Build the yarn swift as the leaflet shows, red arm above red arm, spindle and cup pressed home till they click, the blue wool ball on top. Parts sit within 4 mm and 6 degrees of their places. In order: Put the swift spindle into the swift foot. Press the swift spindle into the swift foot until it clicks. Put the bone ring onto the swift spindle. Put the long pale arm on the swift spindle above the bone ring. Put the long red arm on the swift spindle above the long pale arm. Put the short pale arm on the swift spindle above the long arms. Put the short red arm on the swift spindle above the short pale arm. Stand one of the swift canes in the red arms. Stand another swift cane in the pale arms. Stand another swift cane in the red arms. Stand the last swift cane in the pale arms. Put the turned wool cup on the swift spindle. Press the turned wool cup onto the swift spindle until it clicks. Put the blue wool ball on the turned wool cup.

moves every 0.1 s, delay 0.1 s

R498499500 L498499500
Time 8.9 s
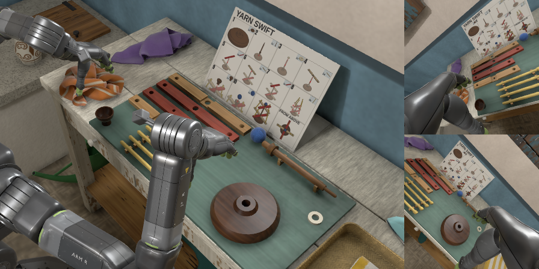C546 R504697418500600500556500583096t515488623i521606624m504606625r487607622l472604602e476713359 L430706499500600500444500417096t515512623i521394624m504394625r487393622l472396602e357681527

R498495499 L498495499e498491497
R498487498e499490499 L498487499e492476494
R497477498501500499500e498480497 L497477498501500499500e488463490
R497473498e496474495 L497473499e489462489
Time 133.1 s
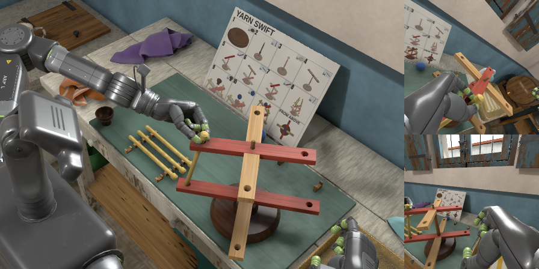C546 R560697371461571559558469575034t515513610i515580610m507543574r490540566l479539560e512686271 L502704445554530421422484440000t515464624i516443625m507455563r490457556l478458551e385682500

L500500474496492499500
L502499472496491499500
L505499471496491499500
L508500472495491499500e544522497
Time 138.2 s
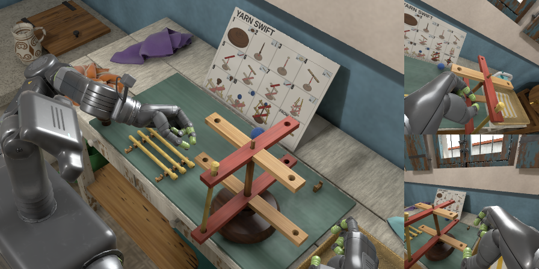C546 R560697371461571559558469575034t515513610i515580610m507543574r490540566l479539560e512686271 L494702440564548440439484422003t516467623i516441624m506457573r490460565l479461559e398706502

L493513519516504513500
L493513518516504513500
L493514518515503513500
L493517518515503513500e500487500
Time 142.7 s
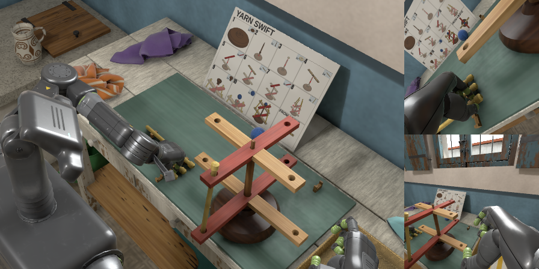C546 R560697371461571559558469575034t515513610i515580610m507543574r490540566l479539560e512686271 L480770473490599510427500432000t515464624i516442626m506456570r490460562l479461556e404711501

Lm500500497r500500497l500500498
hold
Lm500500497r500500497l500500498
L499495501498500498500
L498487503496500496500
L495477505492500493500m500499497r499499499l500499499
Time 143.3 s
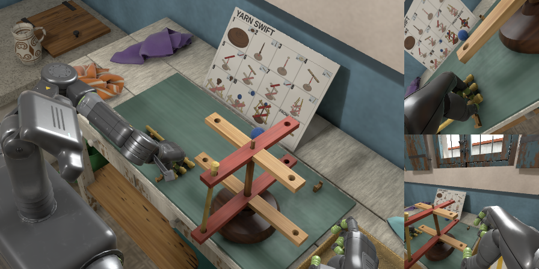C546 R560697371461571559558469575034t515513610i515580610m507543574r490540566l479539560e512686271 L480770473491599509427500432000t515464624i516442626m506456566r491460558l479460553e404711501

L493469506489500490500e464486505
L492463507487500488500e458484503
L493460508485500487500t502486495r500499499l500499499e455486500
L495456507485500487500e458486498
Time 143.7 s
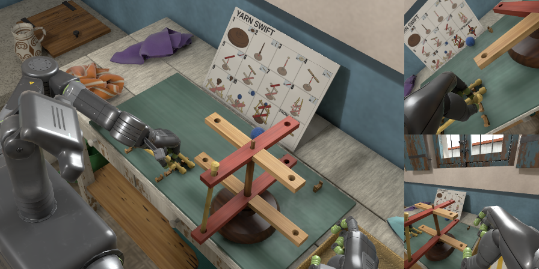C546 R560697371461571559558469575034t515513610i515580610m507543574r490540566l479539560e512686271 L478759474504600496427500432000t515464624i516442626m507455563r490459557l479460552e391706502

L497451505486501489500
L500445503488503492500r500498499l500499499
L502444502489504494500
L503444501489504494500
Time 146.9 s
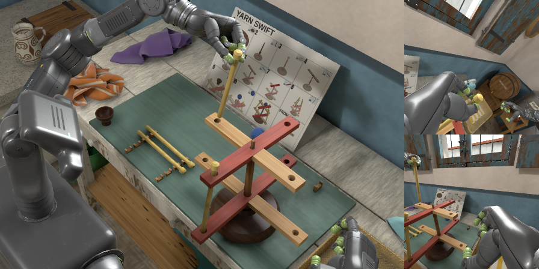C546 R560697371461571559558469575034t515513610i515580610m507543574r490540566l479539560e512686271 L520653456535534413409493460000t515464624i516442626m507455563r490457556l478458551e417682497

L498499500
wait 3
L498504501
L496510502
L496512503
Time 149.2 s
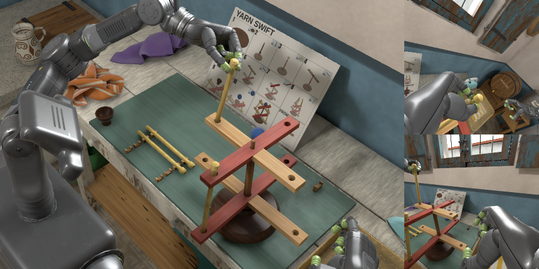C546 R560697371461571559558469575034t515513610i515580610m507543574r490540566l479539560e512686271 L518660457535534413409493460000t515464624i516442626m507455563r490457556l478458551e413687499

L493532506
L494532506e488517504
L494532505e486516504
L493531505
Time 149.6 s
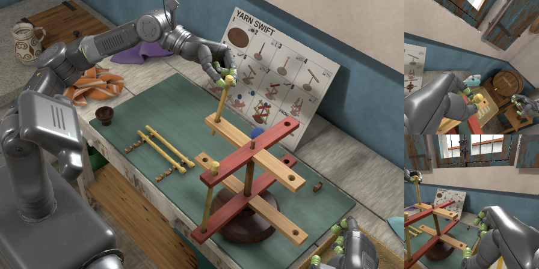C546 R560697371461571559558469575034t515513610i515580610m507543574r490540566l479539560e512686271 L516674459535534413409493460000t515464624i516442626m507455563r490457556l478458551e408696501

L493532505
L494531505
L494531505
L494531505
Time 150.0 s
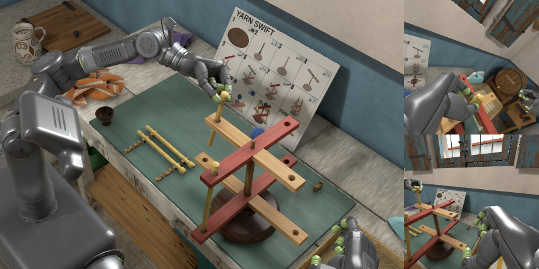C546 R560697371461571559558469575034t515513610i515580610m507543574r490540566l479539560e512686271 L514687461535534413409493460000t515464624i516442626m507455563r490457556l478458551e403703502

L494530505
L496519504
hold
hold
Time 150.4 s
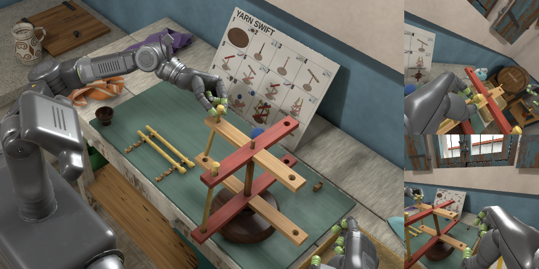C546 R560697371461571559558469575034t515513610i515580610m507543574r490540566l479539560e512686271 L512699463535534413409493460000t515464624i516442626m507455563r490457556l478458551e399710502

hold
hold
L498505502498500499500
L497510503497500499500
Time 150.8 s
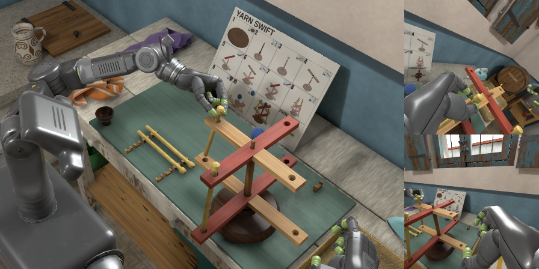C546 R560697371461571559558469575034t515513610i515580610m507543574r490540566l479539560e512686271 L512699462535534413409493460000t515464624i516442626m507455563r490457556l478458551e399710502

L497513503
L497509502
L498506501
hold
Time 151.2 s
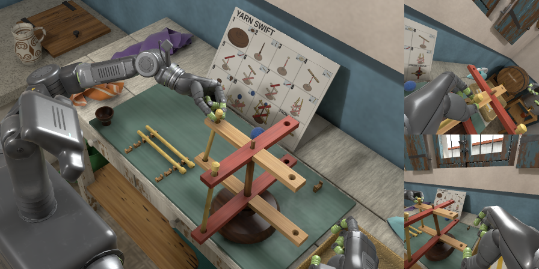C546 R560697371461571559558469575034t515513610i515580610m507543574r490540566l479539560e512686271 L511703463536532412409492460000t515464624i516442626m507455563r490457556l478458551e398713501

hold
hold
L495501497500497501500
L491502492499495501500e485491502
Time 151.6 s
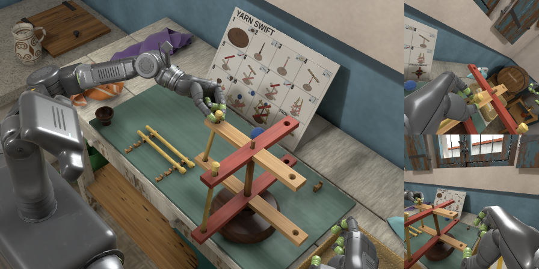C546 R560697371461571559558469575034t515513610i515580610m507543574r490540566l479539560e512686271 L511704463536532412409492460000t515464624i516442626m507455563r490457556l478458551e397714501

L487501487498493501500
L485500484498492501500
L485500479497491502500
L485500476497490502500
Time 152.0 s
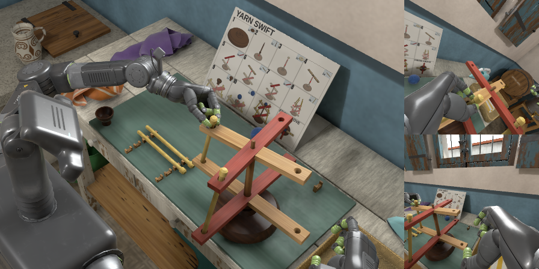C546 R560697371461571559558469575034t515513610i515580610m507543574r490540566l479539560e512686271 L508704459543531415413490452000t515463624i516442626m507455563r490457556l478458551e391709502

L486500472496490502500
L488500470495490501500
L493500469495490501500
L496500468495490500500
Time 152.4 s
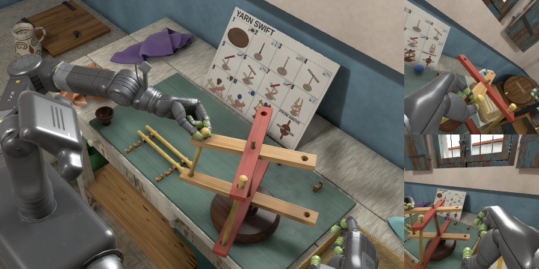C546 R560697371461571559558469575034t515513610i515580610m507543574r490540566l479539560e512686271 L503705448553528420420486441000t515464624i516443626m507455563r490457556l478458551e387706502

L500500469495490500500
L503500470495490499500
L506499472495491499500
L508499473495491498500
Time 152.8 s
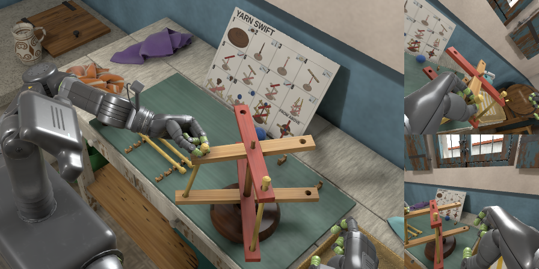C546 R560697371461571559558469575034t515513610i515580610m507543574r490540566l479539560e512686271 L503705435564523427429482432000t515464624i516443626m507455563r490457556l478458551e397713501

L509499476496492498500t504486495
L510500477497492498500
L511500480497493498500e541523480
L511500483497493498500e538528476
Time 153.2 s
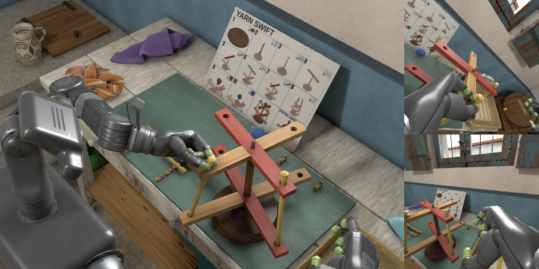C546 R560697371461571559558469575034t515513610i515580610m507543574r490540566l479539560e512686271 L507705425573517434437479425000t516464624i516443626m507455563r490457556l478458551e414720497

L510500487498494498500e531525477
L508500491499496498500e522517482
L502499497e508509492
L496499504500501500500e496501501
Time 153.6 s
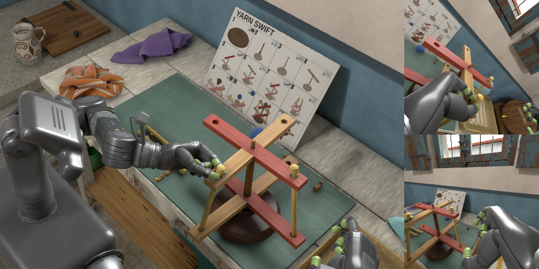C546 R560697371461571559558469575034t515513610i515580610m507543574r490540566l479539560e512686271 L512705419578514439442479421000t516464624i516443626m507455563r490457556l478458551e426729489

L492499508500503501500
L492500509501504502500
L494499506
L497499503
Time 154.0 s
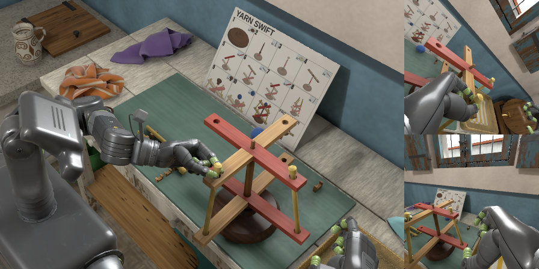C546 R560697371461571559558469575034t515513610i515580610m507543574r490540566l479539560e512686271 L510705421576515437441479422000t516464624i516443626m507455563r490457556l478458551e422729491

hold
Lt501486495
hold
Lt501493498i501507498
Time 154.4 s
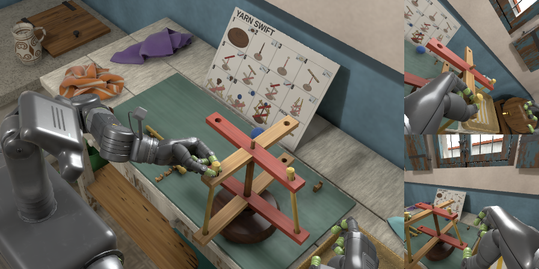C546 R560697371461571559558469575034t515513610i515580610m507543574r490540566l479539560e512686271 L509705422576515437440479423000t516464624i516443626m507455563r490457556l478458551e421729491

Lt501500500i500501500
Lt501501500i500499500
Lt501501500i500499500
Lt501502500i500498500
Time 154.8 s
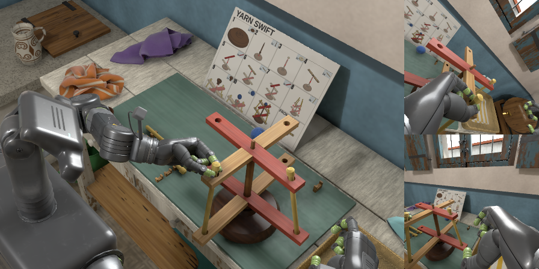C546 R560697371461571559558469575034t515513610i515580610m507543574r490540566l479539560e512686271 L509705422576515437440479423003t516466625i516441626m507455563r490457556l478458551e421729491

Lt500502500i499497500
Lt499508499i499491499m500501504r500502504l500502503
Lt499507500l500501503
Lt499505500i500494500m500501508r500502507l501502506
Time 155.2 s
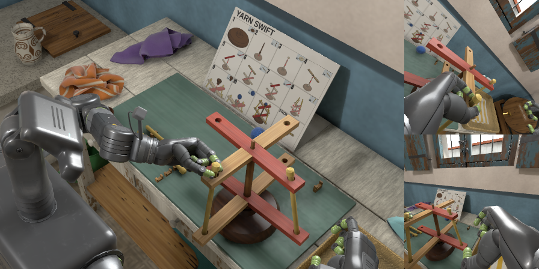C546 R560697371461571559558469575034t515513610i515580610m507543574r490540566l479539560e512686271 L509705422576515437440479423010t516470624i515436625m507456565r490458558l478459552e421729491

Li500498500m500500505r500500504l501501503
Lm500499504r500500504
Lm500500502l500500502
Lm500501503r500500502
Lm500500502r500500502
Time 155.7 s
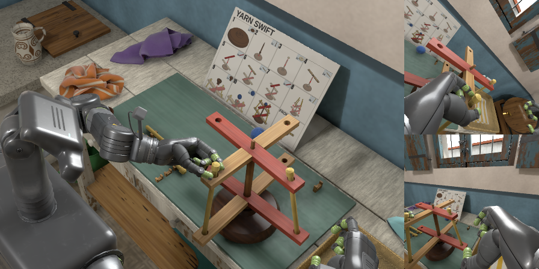C546 R560697371461571559558469575034t515513610i515580610m507543574r490540566l479539560e512686271 L509705422576515437440479423015t515474625i515432625m507456571r490459564l478460557e421729491

Lm500500502l500500502
L498499501r500501501
L494497505r500501501
L488494511l501501501
L481486517
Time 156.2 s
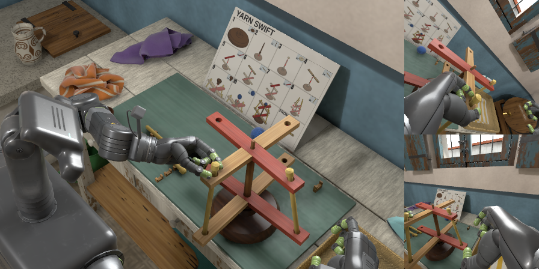C546 R560697371461571559558469575034t515513610i515580610m507543574r490540566l479539560e512686271 L508704423576516437440478423015t515474625i515432625m507457574r490460566l478460559e420728492

L476480521t500497500i500502500e472480516
L476477525504501503500t500496499e469468519
L480478527509502507500t500488497i501510498m500500499r500500498l500499498
L487484526512503511500t500499500i500502500m499500501r499500500l500499500
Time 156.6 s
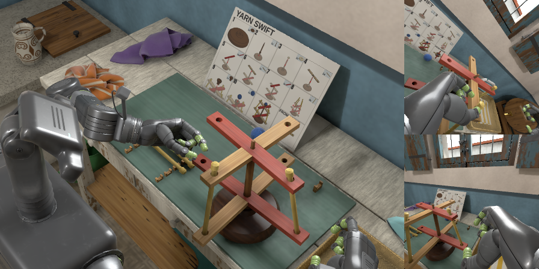C546 R560697371461571559558469575034t515513610i515580610m507543574r490540566l479539560e512686271 L499697431575520437440480423011t515471624i515434625m507457574r490460566l479461560e409721498

L492490523514504512500t501492498i501507498m500500499r500500499l500500499
L495495520514504513500t500505501i499497501m500500501r500500501l500500501
L496495520515504513500t500496499i500505499m500500499r500500499l500501500
L496496520515504513500t499506502i499496502m500500501r500500501l500500501
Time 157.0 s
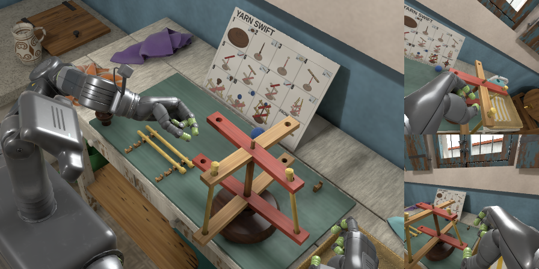C546 R560697371461571559558469575034t515513610i515580610m507543574r490540566l479539560e512686271 L495694440566544439439484422004t516466623i516438624m507457574r490460566l479461559e401707502

L496496521515504513500
L496496520515503513500
L496496520515503512500i500499500
L497496519515504512500
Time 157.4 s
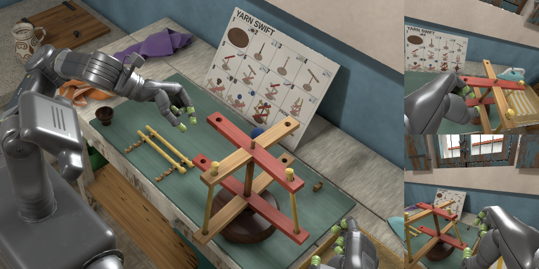C546 R560697371461571559558469575034t515513610i515580610m507543574r490540566l479539560e512686271 L493694448553567448438489422009t515471625i515436626m507457574r490460566l478461560e401698502

L497496520515504513500
L497497519515503513500
L496497519515503513500
L496497519515504513500
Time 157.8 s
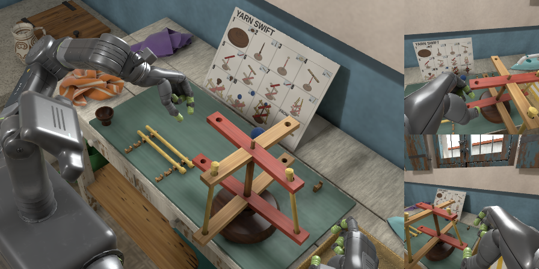C546 R560697371461571559558469575034t515513610i515580610m507543574r490540566l479539560e512686271 L492693457537584461435494424010t515471625i515436626m507457574r490460566l478461560e403690501

L496497519515504513500e507479495
L497499519515503512500
L497503519515503512500
L497515518515504512500
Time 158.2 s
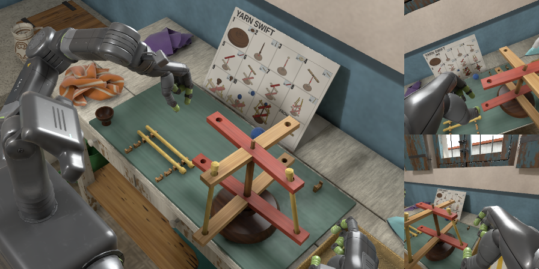C546 R560697371461571559558469575034t515513610i515580610m507543574r490540566l479539560e512686271 L490693465519596479432497426010t515471625i515436626m507457574r490460566l478461560e406683499

L496529517514503512500
L497544514511502510500
L498551511508502507500
L498556508506502505500
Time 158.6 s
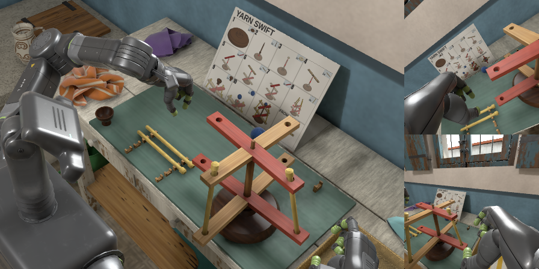C546 R560697371461571559558469575034t515513610i515580610m507543574r490540566l479539560e512686271 L488707471503600495430498429010t515471625i515436626m507457574r490460566l478461560e408684499

L498557506505501504500e497525504
L498557505504501503500e496523503
L498557505505501503500e498523502
L498557506505501503500e500525501
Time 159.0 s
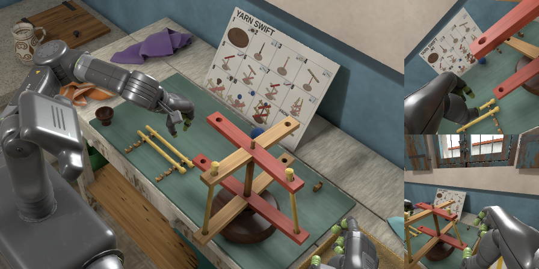C546 R560697371461571559558469575034t515513610i515580610m507543574r490540566l479539560e512686271 L488730474497600502428499430010t515471625i515436626m507457574r490460566l478461560e407693501

L499556506504501503500e501526500
L498556506504501504500e502526499
L498553505504501504500e503524498
L499534503
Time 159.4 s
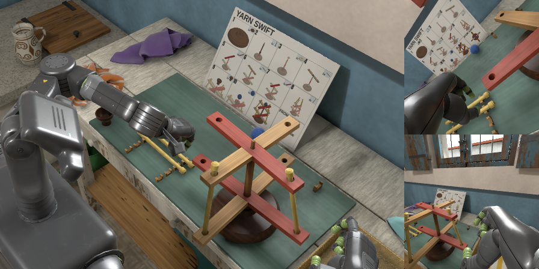C546 R560697371461571559558469575034t515513610i515580610m507543574r490540566l479539560e512686271 L487753477491599508427499431010t515471625i515436626m507457574r490460566l478461560e407704501

L499513501
hold
hold
hold
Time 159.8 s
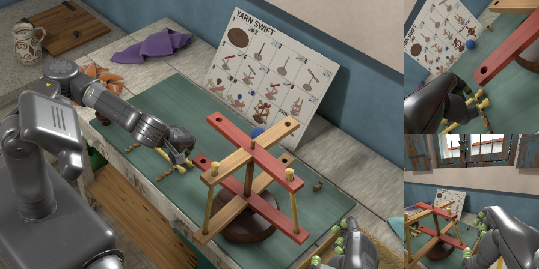C546 R560697371461571559558469575034t515513610i515580610m507543574r490540566l479539560e512686271 L487759477490599510427500432010t515471625i515436626m507457574r490460566l478461560e407708500

L499508502
L498517503
L497519503
L498513503
L498510502
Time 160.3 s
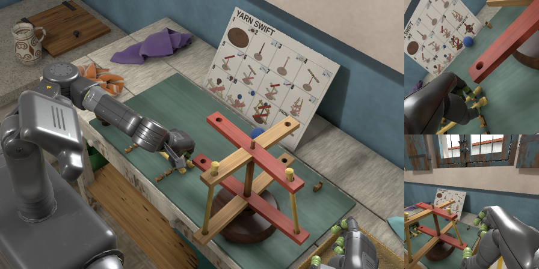C546 R560697371461571559558469575034t515513610i515580610m507543574r490540566l479539560e512686271 L486764478490599510427499432010t515471625i515436626m507457574r490460566l478461560e406711500

L498510501
L498509501
L499508502
L499505502
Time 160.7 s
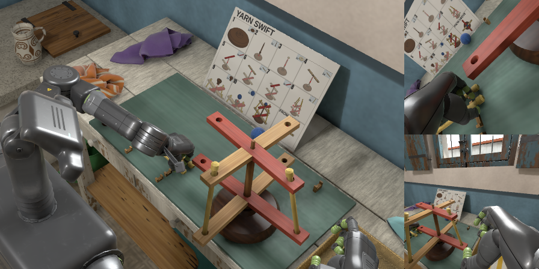C546 R560697371461571559558469575034t515513610i515580610m507543574r490540566l479539560e512686271 L486769478490599510427500432010t515471625i515436626m507457574r490460566l478461560e406713500

L499502501
hold
Lt500495500i500503500
Lt500493500i500505500
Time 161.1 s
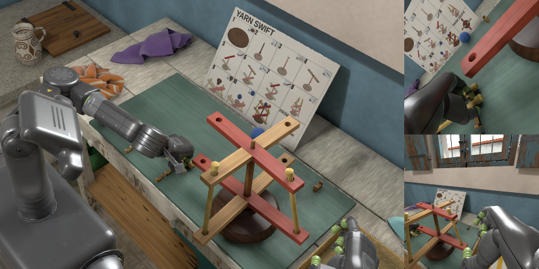C546 R560697371461571559558469575034t515513610i515580610m507543574r490540566l479539560e512686271 L486770479490599510427500432010t515471625i515436626m507457574r490460566l478461560e405714500

Li500505500
Lt500494500i500506500
Lt501499500i501506500
Lt501496499i501504499
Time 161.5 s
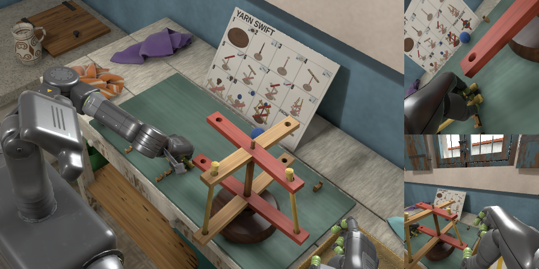C546 R560697371461571559558469575034t515513610i515580610m507543574r490540566l479539560e512686271 L486770478490599510427500432001t515465625i516441626m507457574r490460566l478461560e405714500

Lt501490497i501508497m500500498r500500498l501500498
Lt501484495i502512495m500500497r500500497
Lt501484494i502514494m500500497l501500497
Lt502483494i503515494m500500497r500500497l501500497
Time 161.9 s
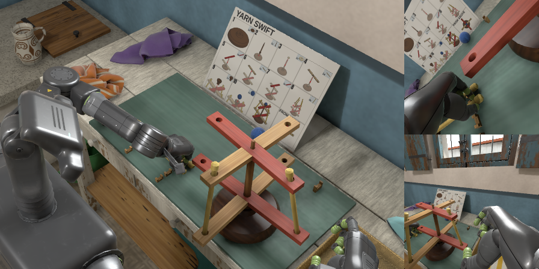C546 R560697371461571559558469575034t515513610i515580610m507543574r490540566l479539560e512686271 L486770479490599510427500432000t515464625i516442626m507457572r490460564l479461558e405714500

Lm500500497r500500497
Lm500500497r500500497l500500498
Lt501484495m500500497r500500497l500500498
hold
Lm500500497r500499497l500499498
